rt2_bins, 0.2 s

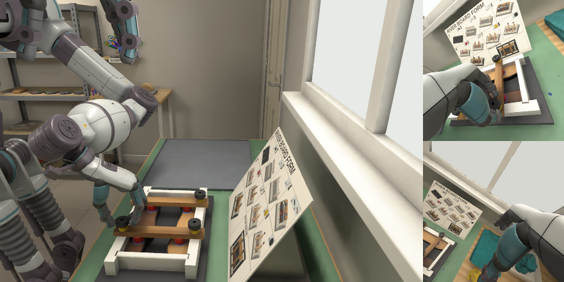R 498 -462 532, 0 0 -100, 100 0 0, 119, tips 21 -14 152, 30 130 154, 6 130 155. L 438 -253 108, -1 0 -100, -94 -35 1, 30, tips 22 -33 153, 34 -84 154, 9 -83 155. Base. Camera 699 -873 561, -5 93 -36, 100 5 -1

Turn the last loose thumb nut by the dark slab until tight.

0 128 128 128 128 128 128 0 128 128 128 128 128 128 128 128 128 128 128 128 128 128 128 200 129 130 128 128 130 128 128 131 128 128 128 128
